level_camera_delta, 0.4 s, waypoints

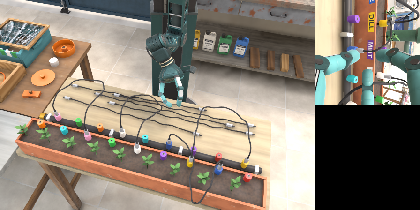R 72 809 665, 15 48 -86, -59 -66 -47, 30, tips 0 -23 153, 20 12 152, -20 12 152. Base. Camera 982, 0 78 63, 100 0 0

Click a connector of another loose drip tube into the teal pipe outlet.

R530540535529527449499t500500500i500499500m500500500 B500500500
